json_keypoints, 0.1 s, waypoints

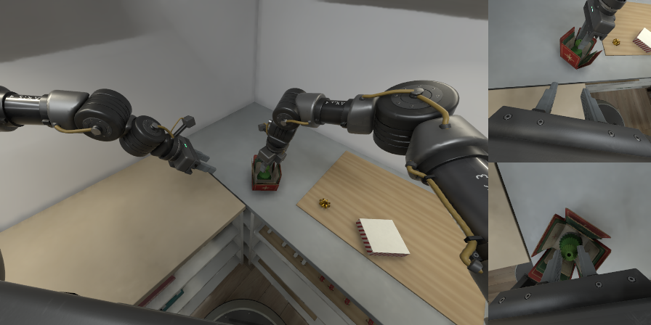R 617 -5 895, 13 16 -98, 79 -61 0, 30. L 505 180 999, 38 -51 -77, -80 -60 0, 45. Base. Camera 129 11 1425, 68 10 -73, 14 -99 0
{"right": {"points": [602.0, -24.3, 1012.7, 597.4, 10.8, 895.3, 636.9, -20.0, 895.3]}, "left": {"points": [459.2, 241.8, 1091.3, 479.1, 160.7, 999.3, 531.4, 199.5, 999.4]}, "base": [0.0, 0.0, 0.000]}

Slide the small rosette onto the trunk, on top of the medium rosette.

{"right": {"points": [602.5, -24.0, 1007.4, 598.6, 10.3, 890.1, 635.6, -18.9, 889.8]}, "left": {"points": [459.0, 241.9, 1091.3, 478.9, 160.7, 999.3, 531.3, 199.5, 999.4]}}
